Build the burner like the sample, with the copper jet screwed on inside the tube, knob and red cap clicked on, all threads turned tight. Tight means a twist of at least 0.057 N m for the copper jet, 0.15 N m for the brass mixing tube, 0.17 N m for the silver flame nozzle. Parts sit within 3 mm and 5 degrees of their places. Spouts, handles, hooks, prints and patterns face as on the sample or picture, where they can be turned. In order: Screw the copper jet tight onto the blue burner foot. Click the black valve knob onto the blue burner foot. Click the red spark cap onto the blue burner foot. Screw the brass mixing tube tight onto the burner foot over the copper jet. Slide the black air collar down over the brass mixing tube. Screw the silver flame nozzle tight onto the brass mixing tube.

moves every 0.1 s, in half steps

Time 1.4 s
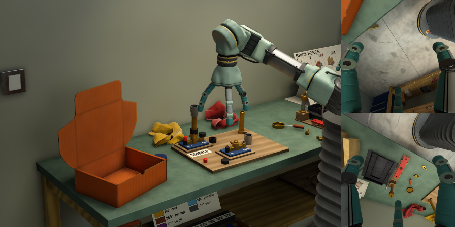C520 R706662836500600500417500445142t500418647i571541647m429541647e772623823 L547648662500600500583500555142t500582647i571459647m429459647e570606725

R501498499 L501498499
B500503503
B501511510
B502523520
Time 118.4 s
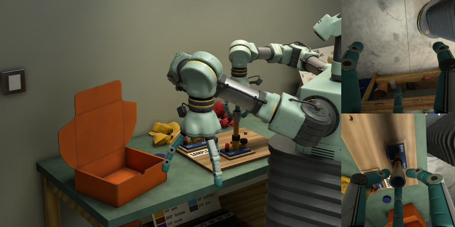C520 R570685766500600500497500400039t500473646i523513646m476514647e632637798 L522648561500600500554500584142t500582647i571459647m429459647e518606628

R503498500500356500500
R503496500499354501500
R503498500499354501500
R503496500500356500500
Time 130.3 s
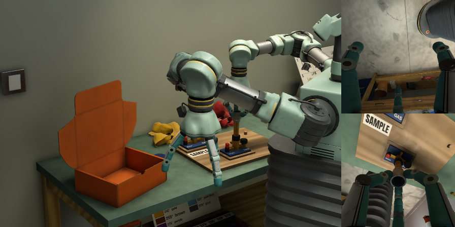C520 R570685766500600500592500539026t500479646i519510646m482511647e634625797 L522648561500600500554500584142t500582647i571459647m429459647e518606628

R504496498501636499500
R504496498501634499500
R503496497500636500500
R503496497500636500500
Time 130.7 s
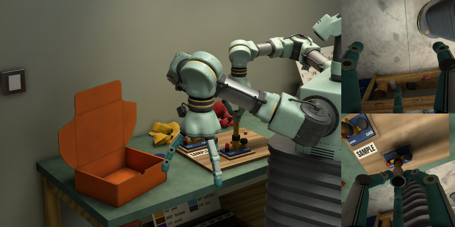C520 R570685766500600500591500458026t500479646i518510646m481511647e634628797 L522648562500600500554500584142t500582647i571459647m429459647e518606628

R504496498500636500500
R501498499500634500500
R501498499500634500500
R503496497500636500500
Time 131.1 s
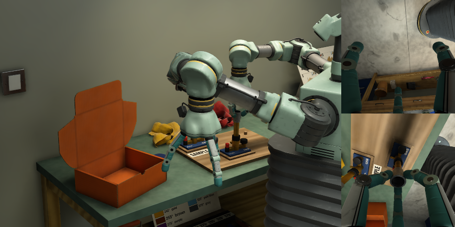C520 R570685766500600500530500405026t500479646i518510646m481511647e633633797 L522648561500600500554500584142t500582647i571459647m429459647e518606628

R501496499500636500500
R501496499500636500500
R501498499500634500500
R501498499500634500500
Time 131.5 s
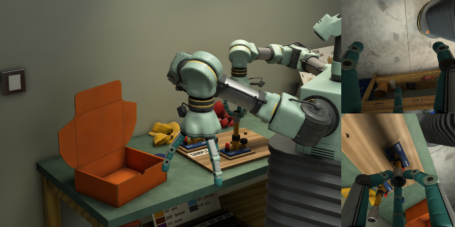C520 R570685766500600500449500414026t500479646i518510646m481510647e632638798 L522648562500600500554500584142t500582647i571459647m429459647e518606628

R503498500500636500500
R503498500500636500500
R503498500500636500500
R503496500500628500500i483490491m518488490
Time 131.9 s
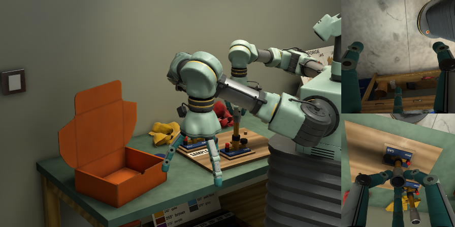C520 R570685766500600500402500480026t500479646i518511646m481511647e631643797 L522648561500600500554500584142t500582647i571459647m429459647e518606628

R503496500500588500500
R503498500500544500500
hold
hold
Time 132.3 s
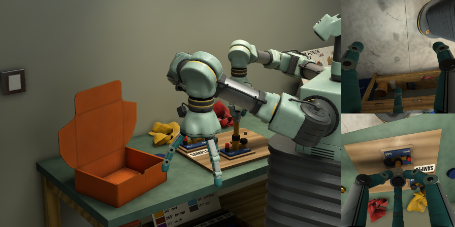C520 R570685766500600500400500509026t500479646i518510646m481511647e630646797 L522648561500600500554500584142t500582647i571459647m429459647e518606628

hold
R503496500500494500500t500508497i491495496m509494496
R503496500500482500500t500499500i499500500m501500500
R503496500500442500500t500498500i501501500m499501500
R503498500500402500500t500498500i502501500m498501500
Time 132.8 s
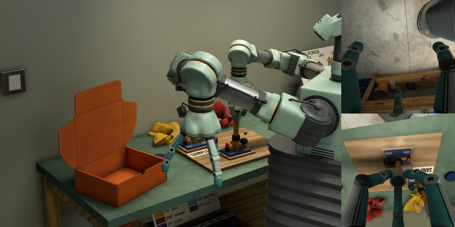C520 R570685766500600500400500497030t500477647i519511647m480512647e630645797 L522648561500600500554500584142t500582647i571459647m429459647e518606628

R503498500499372501500t500497500i503501500m497502500
R503498500499364501500t500496500i504502500m496502500
R503496500499362501500t500496500
R504496498500362500500t500498500
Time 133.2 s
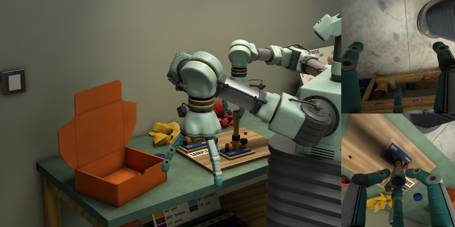C520 R570685766500600500426500433037t500474647i523513647m476513647e632639798 L522648561500600500554500584142t500582647i571459647m429459647e518606628

R504496498500362500500m500500499
R503498500500362500500
R503498500500362500500
R503498500500362500500
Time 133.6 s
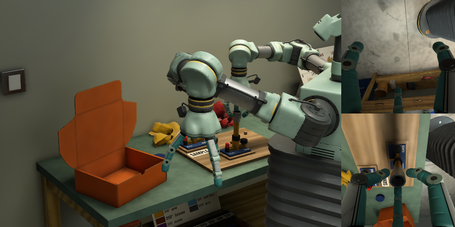C520 R570685766500600500512500401039t500472647i524514647m476513646e633634797 L522648561500600500554500584142t500582647i571459647m429459647e518606628

R503496500499362501500
R503496500499362501500
R503496500500362503500
R503498500501362501500
